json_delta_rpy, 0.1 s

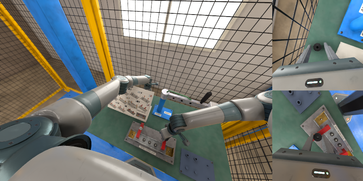R 386 -89 967, 0 0 -100, -68 73 0, 37. L 774 137 877, 9 -18 -98, -89 -45 0, 58. Base. Camera 131 30 1668, 62 26 -73, 39 -92 0

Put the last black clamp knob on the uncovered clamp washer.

{"right": {"grip": 0.21}, "left": {"position": {"x": 0.0, "y": -0.1, "z": -0.7}}}
